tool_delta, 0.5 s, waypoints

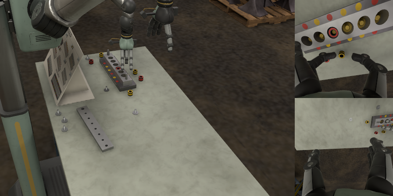R 89 591 1173, 0 100 0, -41 0 91, 126, tips 0 -75 145, 23 74 147, 0 74 147, -23 74 147. L -68 924 1563, 0 100 0, -8 0 100, 36, tips 0 28 129, 23 -102 129, 0 -26 131, -23 -102 129. Base. Camera 1008, 3 60 80, 100 -6 0

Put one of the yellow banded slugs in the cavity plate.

R500500500 L472503507500500435501t500500500i500501501m500500500r500500500 B500500500
